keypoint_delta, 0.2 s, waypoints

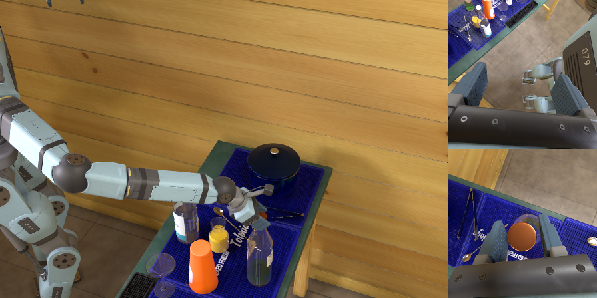R 77 1177 1061, 64 77 8, 12 0 -99, 46. L -547 754 1665, 16 63 -76, -97 -2 -22, 94. Camera 1475, -2 65 76, 100 3 0

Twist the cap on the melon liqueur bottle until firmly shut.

R504500484481499528506500534 L500500500
